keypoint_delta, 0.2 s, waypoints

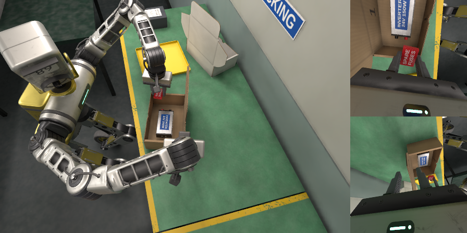R 31 641 269, 4 88 47, -100 1 6, 40. L -67 745 557, 0 100 1, -98 0 18, 36. Base. Camera 881, 0 86 50, 100 -1 0

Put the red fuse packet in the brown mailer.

L514502438504500494496500502
